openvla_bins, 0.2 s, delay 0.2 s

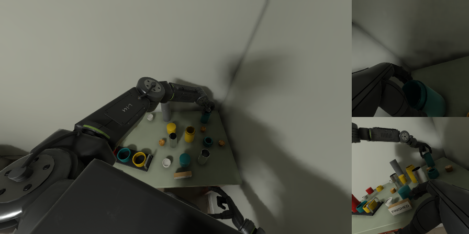R 137 338 467, -92 5 40, 22 -76 61, 76, tips 13 -5 104, 20 84 105, 5 84 105, -8 34 56, -18 33 50. L 205 -35 768, 0 62 78, -82 45 -36, 63, tips 13 -2 104, 19 -76 105, 5 -78 105, -8 -34 56, -18 -33 50. Base. Head 23 52. Camera 678, 0 -62 -78

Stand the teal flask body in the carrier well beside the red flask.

128 128 128 128 128 128 242 128 128 128 128 128 128 128 128 128 128 128 128 128 128 128 128 128 128 129 128 129 124 127 128 128 128 128 128 128 130 128 128 128 128 128 128 128 128 128 128 128 128
